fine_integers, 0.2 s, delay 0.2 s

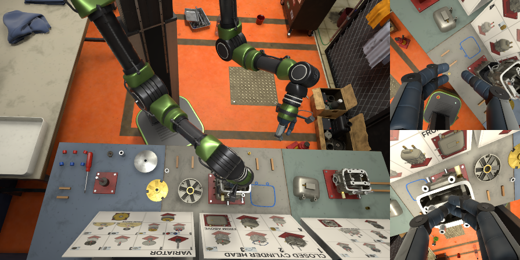R 685 -26 251, -1 0 -100, -70 -72 1, 0, tips 0 -6 144, 12 -3 142, -12 -2 143. L 627 231 312, 37 1 -93, 32 -94 12, 21, tips 0 20 146, 12 -18 146, -12 -18 146. Base. Camera 739 -253 1080, -34 23 -91, 48 88 4
68499,-2571,25080,29070,-11767,-56,0,0,-617,14424,1151,-292,14208,-1151,-151,14319,62708,23055,31193,29829,5257,5691,2096,0,1980,14559,1151,-1847,14634,-1152,-1803,14629,0,0,0

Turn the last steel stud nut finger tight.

68353,-2778,25121,27089,-15911,66,0,0,270,14007,1151,-128,14295,-1151,-118,14336,62621,23008,31248,29822,5258,5700,2100,0,1919,14488,1152,-1852,14636,-1152,-1807,14691,2,-13,-5
